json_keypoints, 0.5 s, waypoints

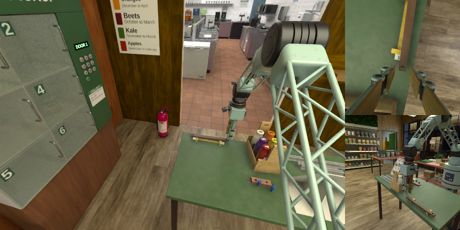R 950 38 82, 0 0 -100, 100 5 0, 42. Base. Camera 65 231 814, 79 20 -57, 24 -97 0
{"arm": {"points": [950.6, 38.4, 201.6, 919.1, 36.6, 81.7, 981.2, 39.8, 81.4]}, "base": [0.0, 0.0, 0.000]}

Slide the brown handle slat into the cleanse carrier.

{"arm": {"points": [950.5, 38.3, 150.8, 919.3, 36.5, 30.9, 981.3, 39.7, 30.8]}}
